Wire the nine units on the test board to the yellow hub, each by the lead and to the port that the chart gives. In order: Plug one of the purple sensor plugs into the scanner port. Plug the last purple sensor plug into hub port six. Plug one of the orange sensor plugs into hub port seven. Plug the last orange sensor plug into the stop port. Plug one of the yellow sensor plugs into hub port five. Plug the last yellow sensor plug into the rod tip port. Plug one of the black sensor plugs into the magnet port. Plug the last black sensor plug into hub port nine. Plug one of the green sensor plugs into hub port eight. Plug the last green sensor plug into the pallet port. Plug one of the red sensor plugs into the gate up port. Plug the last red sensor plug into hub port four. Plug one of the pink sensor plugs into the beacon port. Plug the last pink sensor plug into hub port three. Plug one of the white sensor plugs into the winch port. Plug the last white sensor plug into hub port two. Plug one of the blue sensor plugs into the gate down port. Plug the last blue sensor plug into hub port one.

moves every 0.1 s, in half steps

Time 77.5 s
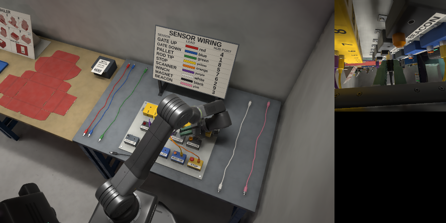C558 R497808412416554504495500400013e492706378

hold
hold
hold
hold
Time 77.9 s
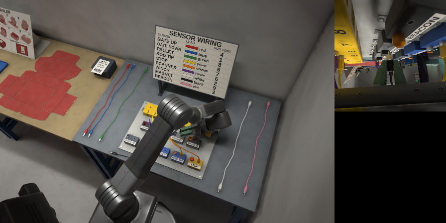C558 R497808412416554504495500400013e492706378

R496496497
hold
hold
hold
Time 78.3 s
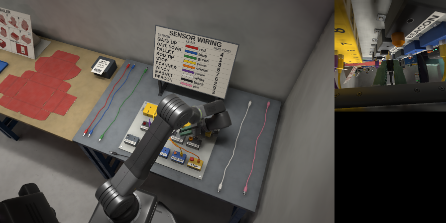C558 R497808411416554504495500400013e492706378

hold
R498506501
R498512501
R498514501
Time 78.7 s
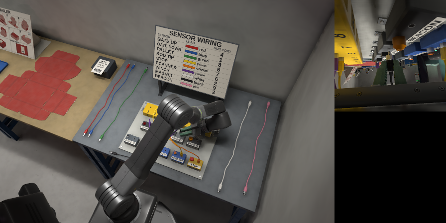C558 R497810412416553504496500400013e493707379

R497514499
R497516499
R499518498
R497518499
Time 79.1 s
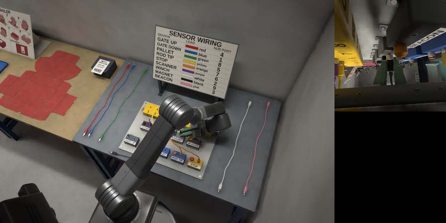C558 R497812412415553504496500400013e494709380

R497520499
hold
R496508497
R496502497
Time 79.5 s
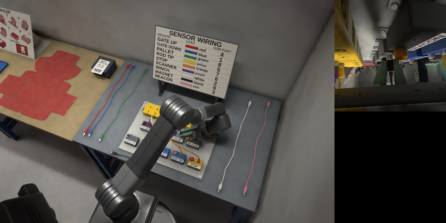C558 R497813412415552504496500400013e495710380

R496496497
hold
hold
R499496498500500500510
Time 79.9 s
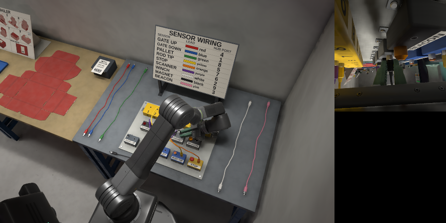C558 R497813412416554504495500400013e494709380

hold
hold
hold
R510488497
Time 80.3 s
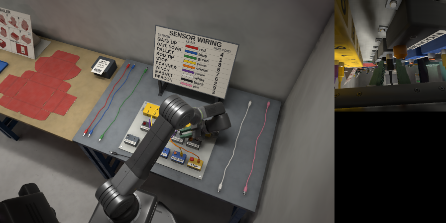C558 R497813412416553504495500400023e494709380

R533468493
R553440484499502498500
R565410473496504497500
R557388462483512491500
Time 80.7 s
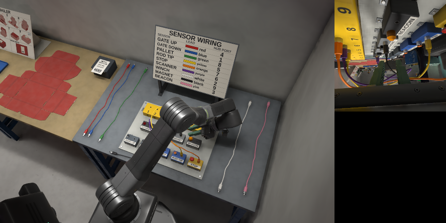C558 R509798408417555505493497400023e495705374

R536378453465524483500
R502384453449540474503
R470400457435556465500
R434424463430570465504
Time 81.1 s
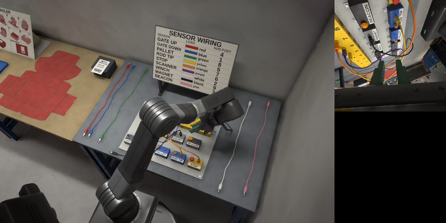C558 R508775398432573505457465417023e480686360

R405450473433578471500
R382476481436584480506
R368498489441588489500
R362514494445588501500
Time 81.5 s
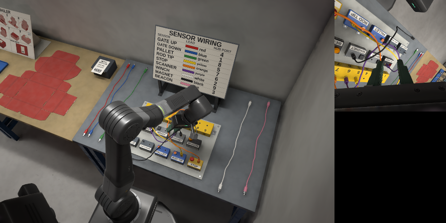C558 R482772395446584507417448479029e454670347

R361526497449588510500
R365538500449590519503
R368544500448592526500
R376548500448592534500
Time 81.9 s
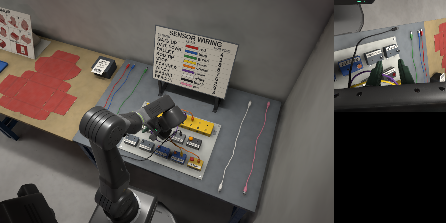C558 R454780395440579513436443552032e443667341

R386550497445590537500
R397552496445588542500
R405554493445586544500
R407562492446584546500
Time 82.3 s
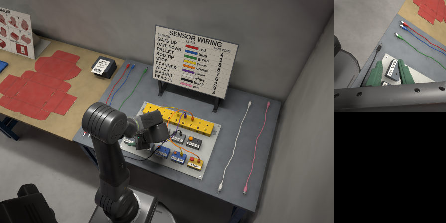C558 R432792393430567525500465594032e443668346

R404572492447580548500
R407582492454566541500
R415586495470546528500
R433578498484526516500
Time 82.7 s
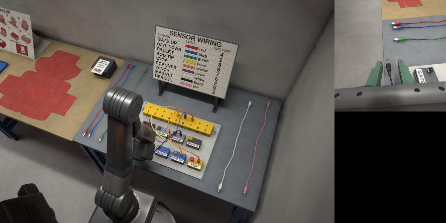C558 R415807392427558536542496591032e452678368

R456562504
R476540506
R491518505
R498504501500500500500
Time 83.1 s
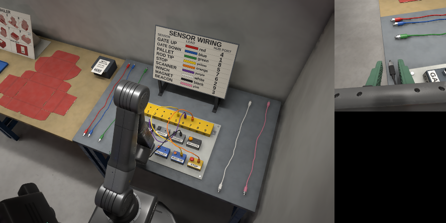C558 R409816392427557538546500589032e456689384

hold
hold
R496514500
R492528502
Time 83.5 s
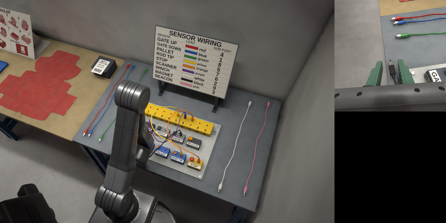C558 R408818392427558538546500589032e457690385

R493536504
R495534503
R497528502
R497520499
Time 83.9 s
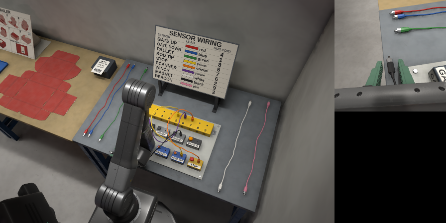C558 R407825393427558538546500589032e460699394

R499510498
hold
hold
R499498498500500500468
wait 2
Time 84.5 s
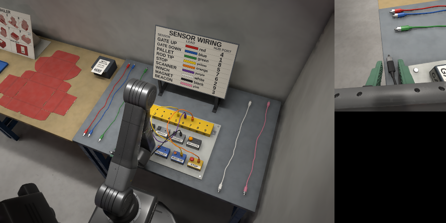C558 R407825393427558538546500589032e461701395

hold
hold
hold
hold
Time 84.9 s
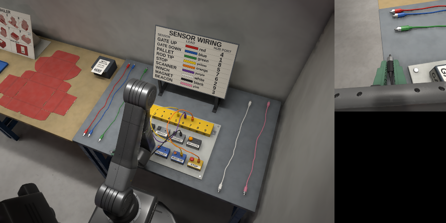C558 R407825393427558538546500589013e461701395

hold
hold
hold
R502500499
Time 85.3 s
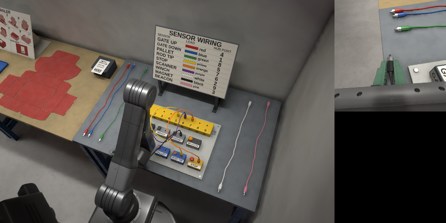C558 R407825393427558538546500589013e461701395

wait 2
R499500498
hold
R501496497
R511472491
